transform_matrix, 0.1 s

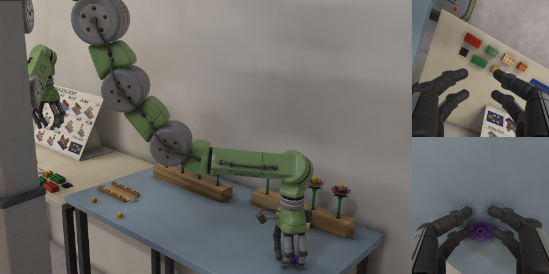R 343 -580 795, 0 0 -100, 67 74 0, 22, tips 18 -19 146, 18 19 146, -18 24 146, -18 -24 147. L 333 440 976, 0 0 -100, -38 93 0, 36, tips 18 26 147, 18 -26 147, -18 -25 147, -18 26 147. Base. Camera -650 -1084 1453, 75 59 -29, 62 -78 1
right matrix: -0.744 0.669 0.004 0.343 0.669 0.744 -0.002 -0.580 -0.004 0.001 -1.000 0.795; gripper: 0.022; thumb: 0.018 -0.019 0.146; index: 0.018 0.019 0.146; middle: -0.018 0.024 0.146; ring: -0.018 -0.024 0.147
left matrix: -0.925 -0.379 0.000 0.333 -0.379 0.925 0.001 0.440 0.000 0.001 -1.000 0.976; gripper: 0.036; thumb: 0.018 0.026 0.147; index: 0.018 -0.026 0.147; middle: -0.018 -0.025 0.147; ring: -0.018 0.026 0.147
base: 0.000 0.000 0.000

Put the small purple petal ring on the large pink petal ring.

right matrix: -0.744 0.669 0.004 0.343 0.669 0.744 -0.001 -0.580 -0.004 0.002 -1.000 0.796; gripper: 0.018; thumb: 0.018 -0.017 0.145; index: 0.018 0.016 0.144; middle: -0.018 0.018 0.144; ring: -0.018 -0.017 0.145
left matrix: -0.925 -0.379 0.000 0.333 -0.379 0.925 0.001 0.440 -0.001 0.001 -1.000 0.976; middle: -0.018 -0.026 0.147
